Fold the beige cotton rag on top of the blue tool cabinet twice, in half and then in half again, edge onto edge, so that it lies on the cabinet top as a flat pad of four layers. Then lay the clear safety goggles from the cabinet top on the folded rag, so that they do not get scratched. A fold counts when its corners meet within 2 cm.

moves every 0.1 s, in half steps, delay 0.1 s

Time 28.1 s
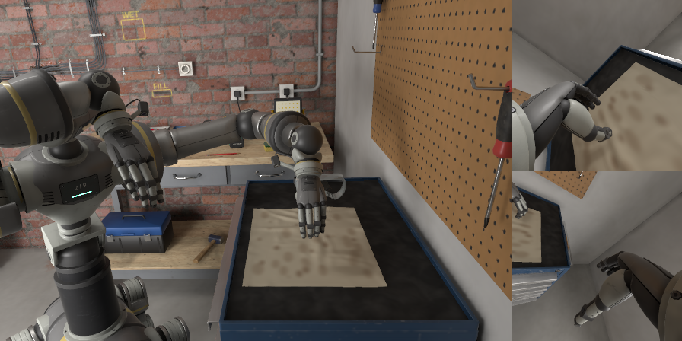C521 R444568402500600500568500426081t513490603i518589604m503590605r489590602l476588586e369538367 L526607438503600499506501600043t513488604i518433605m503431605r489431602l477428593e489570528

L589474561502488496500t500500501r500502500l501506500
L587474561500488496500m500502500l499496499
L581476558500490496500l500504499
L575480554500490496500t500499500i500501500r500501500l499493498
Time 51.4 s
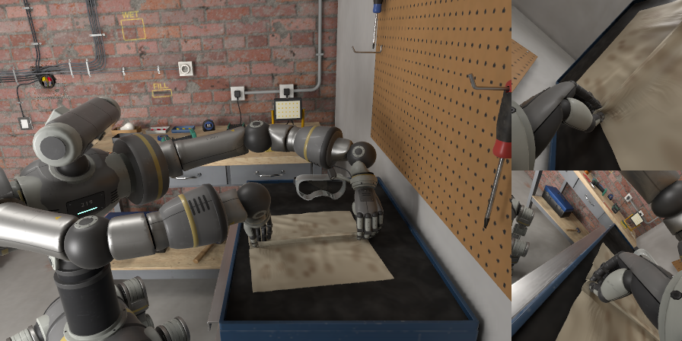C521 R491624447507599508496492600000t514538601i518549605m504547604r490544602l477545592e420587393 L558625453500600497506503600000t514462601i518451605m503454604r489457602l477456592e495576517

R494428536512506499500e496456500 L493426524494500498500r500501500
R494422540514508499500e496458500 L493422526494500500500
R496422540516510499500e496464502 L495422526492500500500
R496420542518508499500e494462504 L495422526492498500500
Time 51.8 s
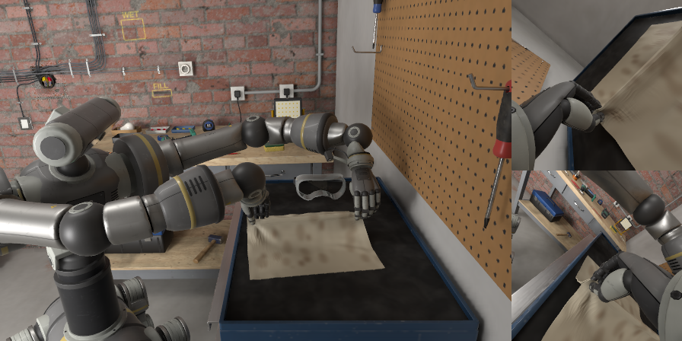C521 R491609455508598517501483599000t514539601i517549605m504547604r490543602l477545592e420579394 L557609458500600492505508600000t514462601i518451605m503454604r489457602l477456592e493573522

R494420542516508497500e494456504 L494420528494498498500
R496422540516508497500e496462506 L493420526494500498500
R496424538516508499500e496470508 L495422526492500500500
R496432536514508499500e499476510 L497432522494498500500
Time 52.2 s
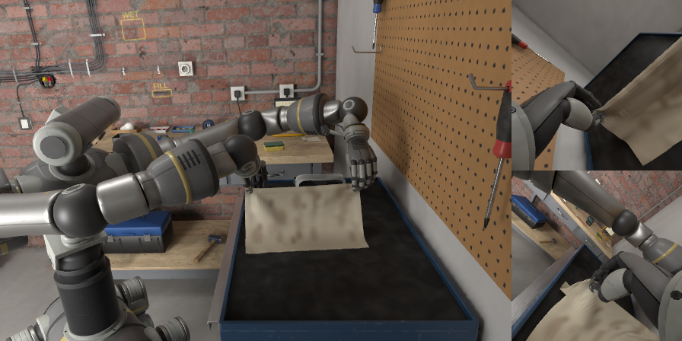C521 R490592464511595528506471596000t514539601i517549605m504547604r490543602l477545592e419571395 L555592464502599487505513599000t514462601i518451605m503454604r489458602l477456592e491569525

R496446530512506499500e498476508 L497446518496498500500
R497466518508504500500e498480506 L497466512496500500500
R502486506
L500498500
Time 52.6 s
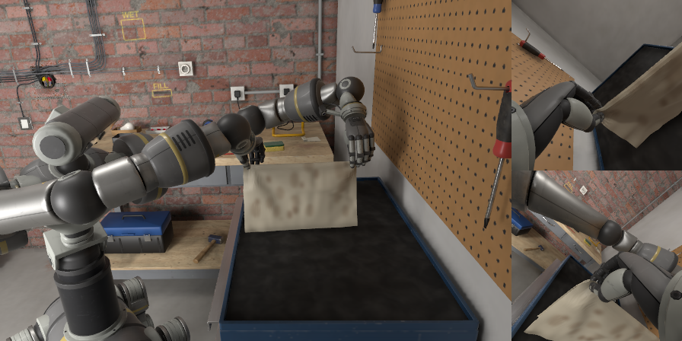C521 R489582470513593534510465593000t514539601i517549605m504547604r490543602l477545592e418566397 L555582467502598483504517598000t514462601i518451605m503454604r489458602l477456592e490567525

R500502500
hold
hold
hold
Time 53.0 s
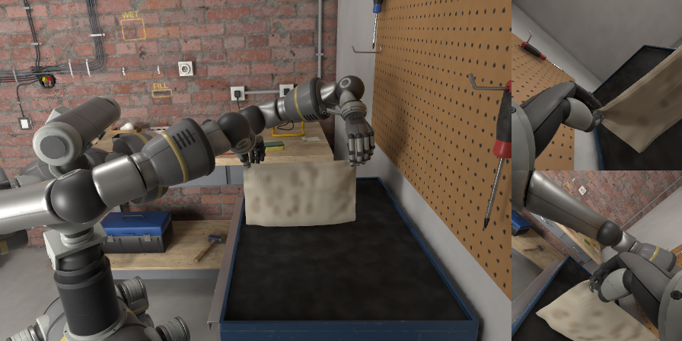C521 R489582470513593534510465593000t514539601i517549605m504547604r490543602l477545592e418567397 L555582467501599483504517598000t514462601i518451605m503454604r489458602l477456592e490567525

hold
hold
hold
hold
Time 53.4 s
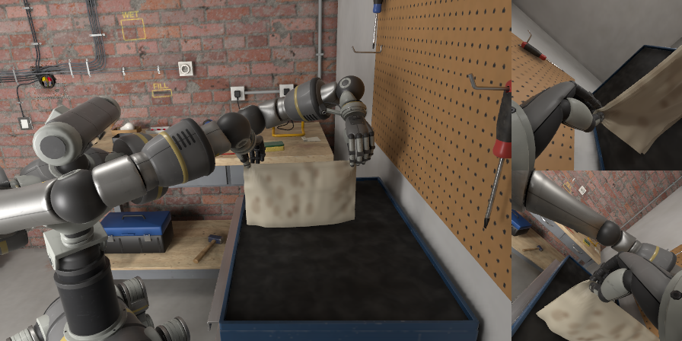C521 R489582470513593534510465593000t514539601i517549605m504547604r490543602l477545592e418567397 L555582467501599483504517598000t514462601i518451605m503454604r489458602l477456592e490567525

hold
hold
hold
hold
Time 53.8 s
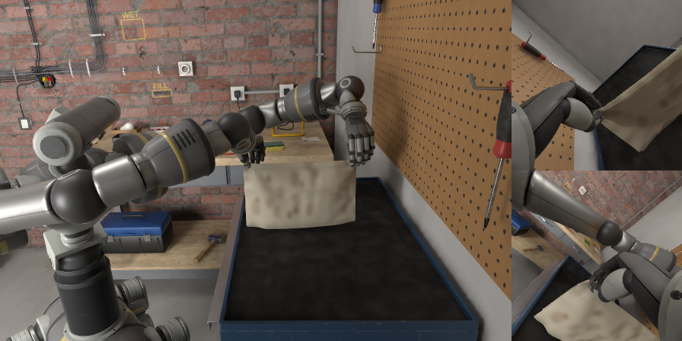C521 R489582470513593534510465593000t514539601i517549605m504547604r490543602l477545592e418567397 L555582467501599483504517598000t514462601i518451605m503454604r489458602l477456592e490567525

hold
hold
hold
hold
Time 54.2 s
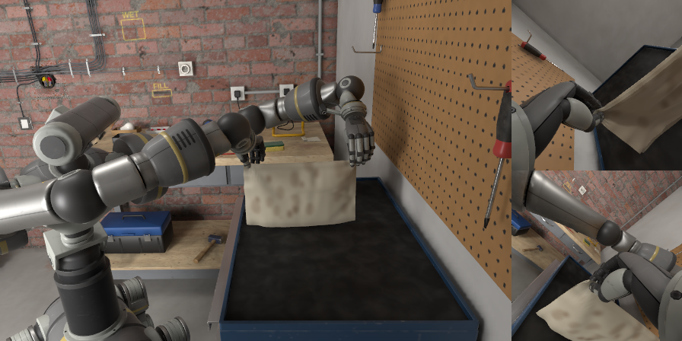C521 R489582470513593534510465593000t514539601i517549605m504547604r490543602l477545592e418567397 L555582467501599483504517598000t514462601i518451605m503454604r489458602l477456592e490567525

hold
hold
hold
hold
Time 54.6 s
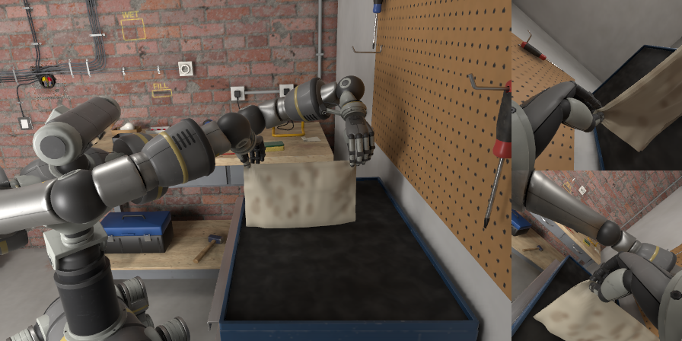C521 R489582470513593534510465593000t514539601i517549605m504547604r490543602l477545592e418567397 L555582467501599483504517598000t514462601i518451605m503454604r489458602l477456592e490567525

hold
hold
hold
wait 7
R499514478 L499514478502500498500
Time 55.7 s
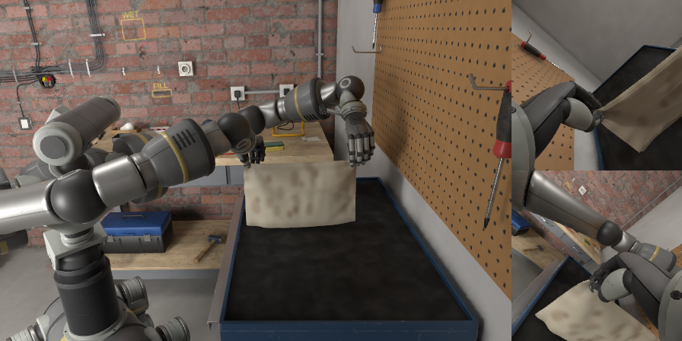C521 R489582470513593534510465593000t514539601i517549605m504547604r490543602l477545592e418567397 L555582467501599483504517598000t514462601i518451605m503454604r489458602l477456592e490567525

R496528456502500500500 L496528454506500496500
R494538434504498502500 L494538434508500496500
R494538424 L494538424508500494500
R494536420502498502500e479526451 L494536420508500494500
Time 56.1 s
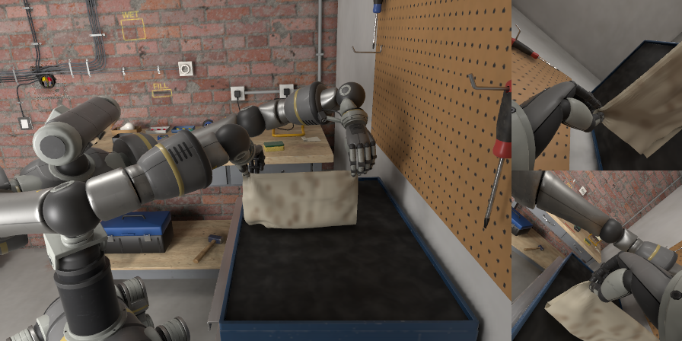C521 R488588460512593536509463592000t514539601i517549605m504547604r490543602l477545592e415573388 L554588457504599487504513599000t514462601i518451605m503454604r489458602l477456592e491567522

R494536418e478524455 L492536418508500494500
R494540418502500502500e478528459 L492542418508500494500
R494544424 L492544422508500494500
R494548430500498504500 L492546428508500494500
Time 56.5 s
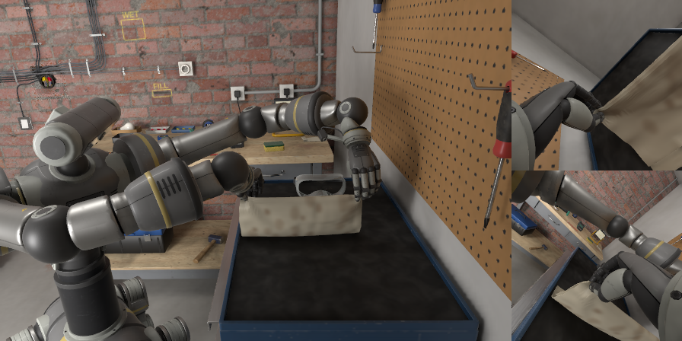C521 R487596443511592537509462592000t514539601i517549605m504547604r490543602l477545592e410579379 L553596440509599493505507600000t514462601i518451605m503454604r489458602l477456592e494565513

R494550432 L494548432506500494500
R497552436502498502500 L495552436506500494500
R495552438 L495554438508498494500
R495552438502500502500 L495552438508498494500
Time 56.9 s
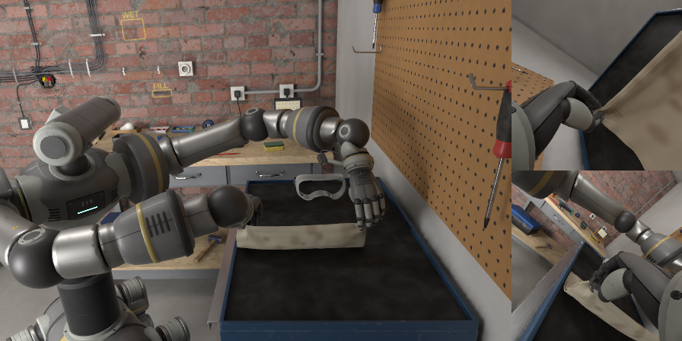C521 R486607429509592538509461592000t514539601i517549605m504547604r490543602l477545592e407587374 L551607426513599498505501600000t514462601i518451605m503454604r489458602l477456592e495566504

R495552438 L495550438508500494500
R497546444502498502500 L495546442506500494500
R497538450 L495540448506500494500
R498532454 L495532452506500496500
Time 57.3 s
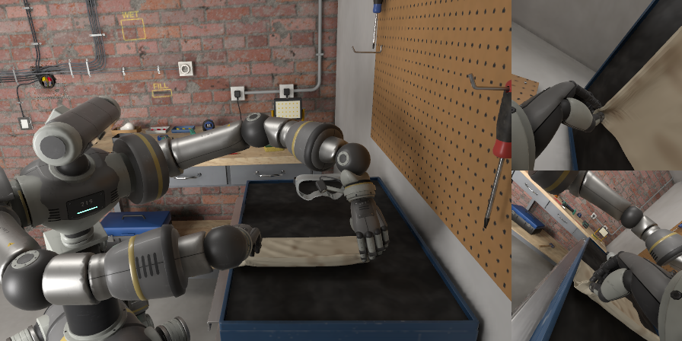C521 R485617416507591540509459591000t514539601i517549605m504547604r490543602l477545592e406594372 L550617413518598504505496600000t514462601i518451605m503454604r489458602l477456592e496567492

R496528454500500502500t501511496i500488496 L496526454504500496500t501488495i499512496
R496520464t501508497i500490496m500497499 L496520464t501491496i499510496m500502499
R499510476t500507498i499491497m500498500 L499510476502500498500t501492497i499510497
R499502484t499503499i499493498m500499500r500502500l500501500 L499502484t500496499i500507498m500501500r500498500l499498500
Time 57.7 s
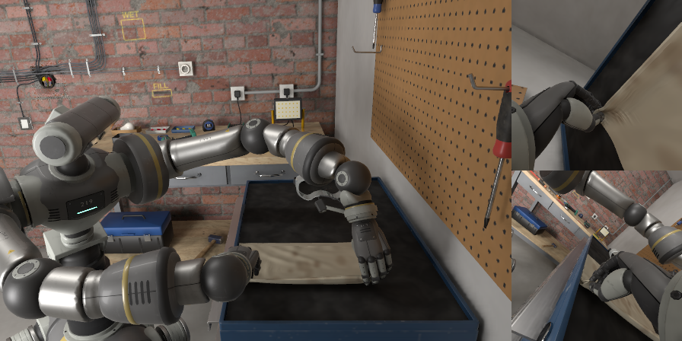C521 R484622408506591540509459591000t514539602i518549606m504546604r490543602l477545592e405596372 L550623405520598506504493600000t514462602i518451605m503454604r489458602l477456592e496569484

R499500486t499496501i499497499m500502500r500505500l500504500 L499500486t500504502i500503499m500498501r500494500l500495500
R499500488t499487502i500503499m500506500r500508500l500510500 L499500488t499512503i500496500m500492501r500493500l499489500
R499498490t499491503i500500499m500503501r500505500l500505500 L499498490t499508502i500499500m500496501l500495500
R499496490t499490502i500504500m500505501r500506500l500506500 L499498490t499509501i500495500m500495500r500494500l500494500
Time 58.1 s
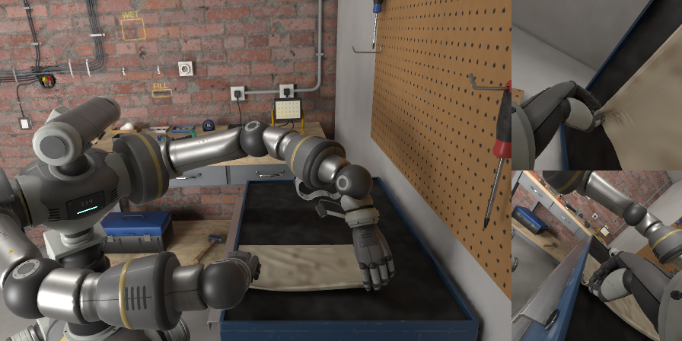C521 R484623405506591540509459591001t513535603i518548605m504548604r490547602l476549592e405596372 L549623402521598507504492600002t513466603i518451605m503452605r489453602l477451592e496569482

R499496488t500496501m500502501 L499498490t500503500i500499500m500499500r500497500l500499500
R499498490t500494500i500506501m500505500r500506500l500506500 L499498490t500505500i500496500m500496500r500495500l500495500
R499494490t500500499i500501501m500501500r500501500l500501500 L499494488t500501500i500499500m500499500r500498500l500499500
R499476484t500497500i500503500m500503500r500503500l500503499 L499476484t500504500i500496500m500496500r500495500l500496500
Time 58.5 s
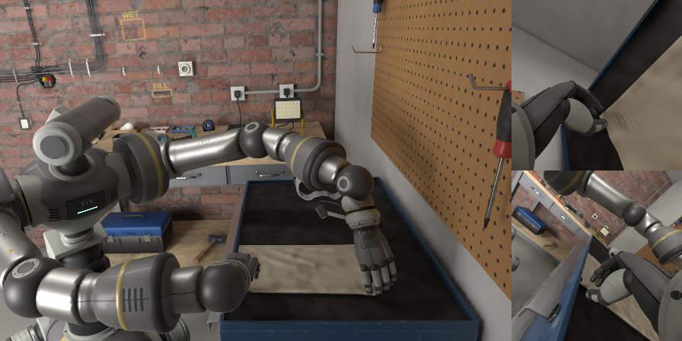C521 R484622403506591540509459591015t513526605i518553605m504553606r489553602l476555592e405595372 L549622400520598507504492600014t512474604i518447605m503447605r489448602l477446592e495569480

R499458478t500499500i500500499m500501500r500501500l501500499 L499458480t500501500i500499500m500499500r500498500l500499500
R499450480t500495500i500504499m500504500r500504500l501504500 L497448478t500504500i500495500m500495500r500495500l500495500
R499454484t500493500i500507500m500507500r500507500l500507500 L497454482t500507500i500493500m500493500r500493500l500493500
R499472490t500490500i500510501m500510500r500510500l500509500 L499472490t500510500i500490500m500490500r500491500l500490500
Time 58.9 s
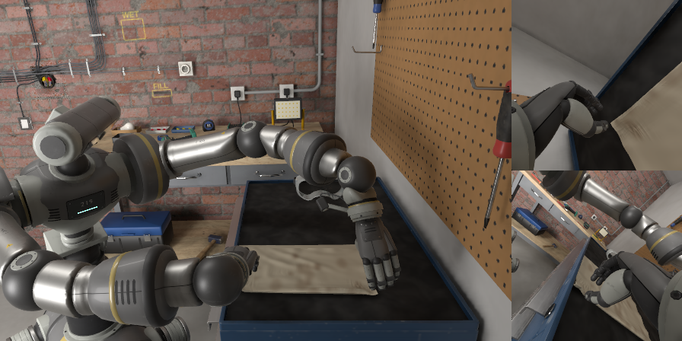C521 R483613398507591540509460591022t512522604i518556605m503557605r489557602l477559592e406590373 L549613395521598507504492600022t512478604i518443605m503443605r489443602l477441592e493566474

Rt500490500i500511500m500510500r500510500l500510500 Lt500511500i500490500m500490500r500490500l500491500
Rr500507500 Ll500493500
Rl500504500 L500498500
Ri500501500 L500498500
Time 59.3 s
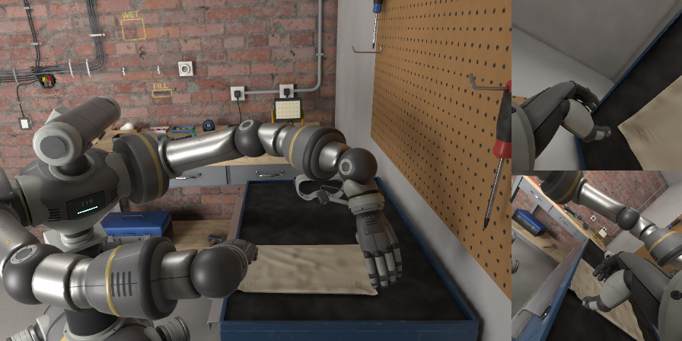C521 R483611398506591540509459591043t512512604i518568605m503567606r489568602l477569592e406589373 L549611395520598507504492600044t512489604i518433605m503432605r489432602l477430592e493566474

hold
R504500502500504500500 L498502504500496500500
R510500503498508502500 L493500510498490500500
R518498505494516502500 L487498523498480502500
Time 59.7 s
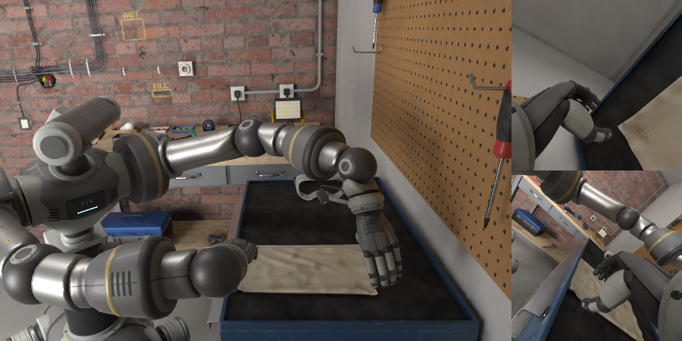C521 R484611398507591540510460591044t512511604i518568605m503568605r489568602l477570592e406589372 L549611395520598507503492600045t512490604i518432605m503432605r489431602l477429592e493565474

R524498507492522504500 L482496533496472502500
R528498506490526507500e498482496 L476498537496466502500
R535500510490530507500 L472500540496464502500
R537498510488530505500 L472500542496462502500t500499500m500501500r500501500l500501500
